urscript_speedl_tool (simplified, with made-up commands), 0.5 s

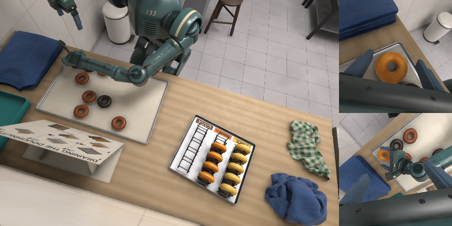R -370 631 708, 0 100 0, 78 0 -62, 110. L -453 897 725, -42 68 60, 82 -1 58, 86. Base. Camera 1738, 8 91 41, 100 -9 0

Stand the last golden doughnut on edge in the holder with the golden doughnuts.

right: speedl(in_tool([0.000, 0.000, 0.000, 0.00, 0.00, 0.00]), a=5)
right: rq_move(0)
left: speedl(in_tool([-0.054, -0.002, 0.049, 0.01, 0.00, 0.00]), a=5)
left: rq_move(92)
set_base([0.000, 0.000, 0.000])
